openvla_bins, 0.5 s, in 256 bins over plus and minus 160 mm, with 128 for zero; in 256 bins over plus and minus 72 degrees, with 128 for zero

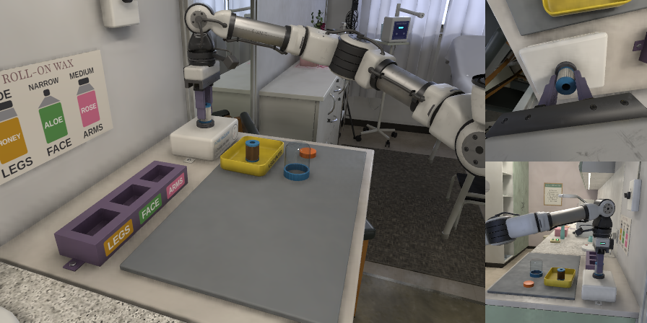R -96 -127 928, 0 90 44, -31 42 -85, 31. Base. Camera 385, 0 -90 -43

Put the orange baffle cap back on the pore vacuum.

128 128 128 128 128 128 124 128 128 128
